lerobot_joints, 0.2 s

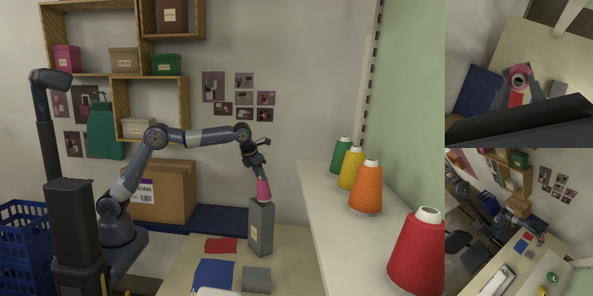R joints 79 40 42 11 75 -27, 224 -617 392, 25 -34 -90, -79 -61 1, 36. Torso joints 527. Camera -844 -664 807, 95 19 -26, 20 -98 0
{"j1.pos": 78.8, "j2.pos": 40.4, "j3.pos": 41.9, "j4.pos": 10.8, "j5.pos": 74.7, "j6.pos": -27.1, "grip.pos": 33, "t1.pos": 526.7}

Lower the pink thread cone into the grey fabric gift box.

{"j1.pos": 78.0, "j2.pos": 39.4, "j3.pos": 43.8, "j4.pos": 11.1, "j5.pos": 74.0, "j6.pos": -26.9, "grip.pos": 24, "t1.pos": 526.7}
